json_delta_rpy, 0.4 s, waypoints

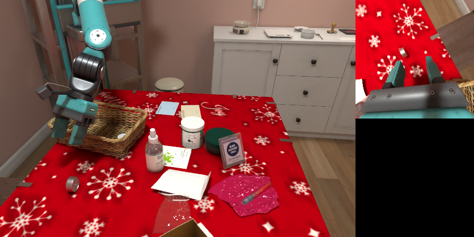R 824 -431 121, 22 -55 -81, -90 -44 4, 50. Camera 1448 -553 512, -68 53 -51, 62 79 0

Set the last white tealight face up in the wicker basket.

{"arm": {"position": {"x": 55.3, "y": -25.3, "z": -51.6}, "rotation": {"roll": -3.9, "pitch": -4.6, "yaw": 20.9}}}
